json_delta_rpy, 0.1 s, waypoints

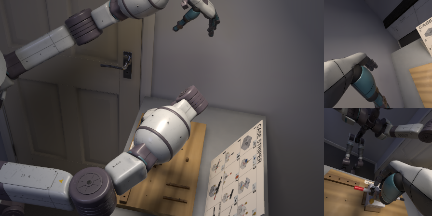R 755 -70 167, -2 4 -100, -80 59 4, 18, tips 21 39 154, 33 77 155, 9 77 154. L 940 194 477, -16 34 -93, -99 -4 16, 119, tips 21 14 152, 30 -130 154, 6 -130 154. Base. Camera 548 -1090 1157, 17 76 -63, 98 -17 6

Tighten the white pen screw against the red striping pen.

{"right": {"position": {"x": 0.4, "y": 1.4, "z": -0.2}, "rotation": {"roll": -1.0, "pitch": 0.3, "yaw": 14.4}, "thumb": {"thumb_x": 0.0, "thumb_y": 0.1, "thumb_z": 0.0}, "index": {"index_x": -0.1, "index_y": -0.2, "index_z": 0.0}}, "left": {"position": {"x": -0.8, "y": 0.7, "z": -0.4}, "rotation": {"roll": -0.8, "pitch": -0.1, "yaw": -0.1}, "thumb": {"thumb_x": -0.1, "thumb_y": 0.0, "thumb_z": 0.0}}, "base": {"forward": -0.2, "left": 0.1, "turn_left": 0.0}}
